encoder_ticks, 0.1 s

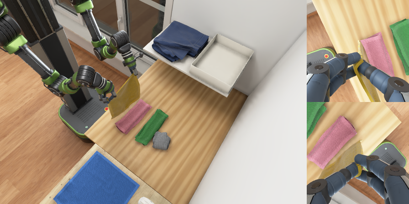R joints -14 25 115 23 -105 157, 557 -60 309, 1 -1 -100, -64 -77 0, 0, tips 0 -4 144, 12 4 147, -12 1 145. L joints -8 17 129 1 -103 160, 534 181 307, 9 19 -98, 91 -41 1, 0, tips 0 6 146, 12 -5 146, -12 -6 147. Torso joints 672. Base. Camera 1077 -370 1241, -30 43 -85, 77 64 5
1886,2337,3361,2306,849,3829,0,0,-4,144,12,4,147,-12,1,145,1954,2238,3512,2065,871,3873,0,0,6,146,12,-5,146,-12,-6,147,672,0,0,2048

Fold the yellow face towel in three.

1886,2337,3361,2306,848,3830,0,0,23,126,12,-22,132,-12,-19,133,1955,2238,3512,2065,871,3873,0,0,-26,125,12,19,132,-12,19,132,672,0,0,2048
